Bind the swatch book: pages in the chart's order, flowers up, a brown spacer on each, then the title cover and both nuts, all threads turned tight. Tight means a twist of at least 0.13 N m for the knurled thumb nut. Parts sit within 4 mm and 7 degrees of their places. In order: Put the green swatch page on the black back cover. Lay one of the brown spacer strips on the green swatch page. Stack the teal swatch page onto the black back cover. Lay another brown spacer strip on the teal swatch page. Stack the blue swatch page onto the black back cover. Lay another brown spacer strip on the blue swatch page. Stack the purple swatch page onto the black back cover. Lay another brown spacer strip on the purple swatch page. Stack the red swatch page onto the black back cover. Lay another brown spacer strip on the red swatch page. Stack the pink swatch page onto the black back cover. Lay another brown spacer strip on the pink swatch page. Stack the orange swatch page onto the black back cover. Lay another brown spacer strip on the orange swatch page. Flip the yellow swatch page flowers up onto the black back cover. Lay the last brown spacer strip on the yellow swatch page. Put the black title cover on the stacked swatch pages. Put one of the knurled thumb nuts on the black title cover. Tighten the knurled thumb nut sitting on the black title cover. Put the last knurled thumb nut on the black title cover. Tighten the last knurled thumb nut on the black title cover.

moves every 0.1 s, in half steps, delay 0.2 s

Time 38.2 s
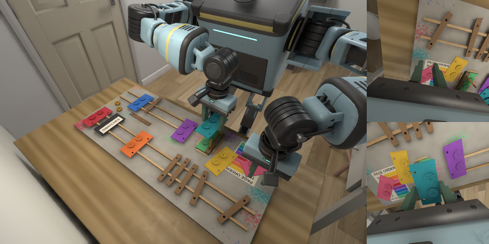C546 R524617360500600500421500562054e467555411 L547619312500600499421501562024e622555326

hold
R500500500
hold
R500504500501498502500
R500508500
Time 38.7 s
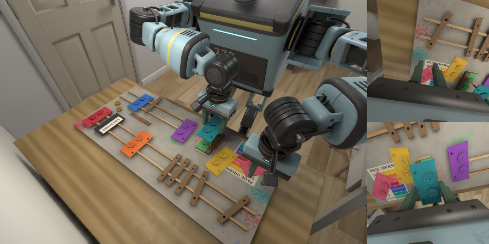C546 R524619359500600500420500560054e467555411 L547619312501600499421501562024e622555326

R500510500
R500510500
R500510500
R500510500
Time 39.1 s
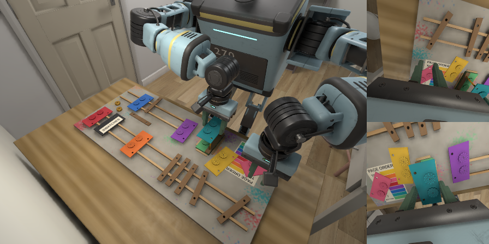C546 R524621359499600501419499559054e468556411 L547619312501600499421501562024e622555326

R500508500
R500508500502500499500
R500510500
R500510500
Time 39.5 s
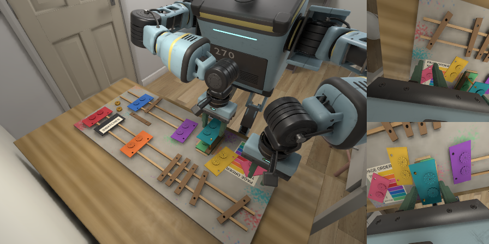C546 R524623359499600501419499559054e468557411 L547619312501600499421501562024e622555326

R500508500
R500500500
hold
hold
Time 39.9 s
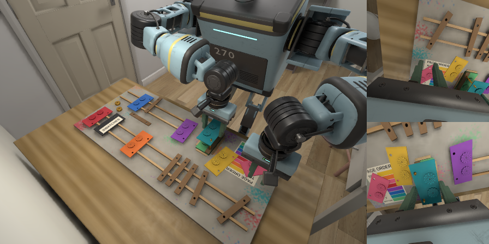C546 R524623359500600501420500559054e468558411 L547619312501600499421501562024e622555326

hold
hold
hold
R500504497492500489500
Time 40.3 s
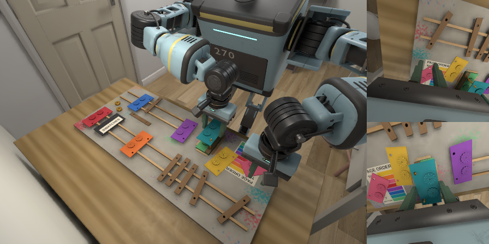C546 R524623359500600501420499559054e468557411 L547619312501600499421501562024e622555326

R498506497488500484500
R498502501505500506500
R501496502523500530500
R504498499513500518500
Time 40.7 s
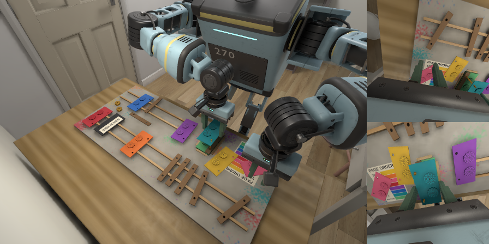C546 R524624359506600497420507559054e466558412 L547619312501600499421501562024e622555326

R502502499494500495500
R496504501490500487500
R496504501
R502504499499500498500
